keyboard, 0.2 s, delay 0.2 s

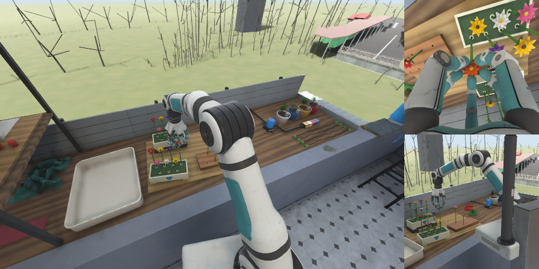R -131 600 607, 0 100 0, -52 0 86, 27, tips 0 -20 146, 21 -8 146, 13 18 146, -13 18 146, -23 -7 146. Base. Camera 864, 0 67 74, 100 0 0

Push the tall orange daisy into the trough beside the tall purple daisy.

> x15
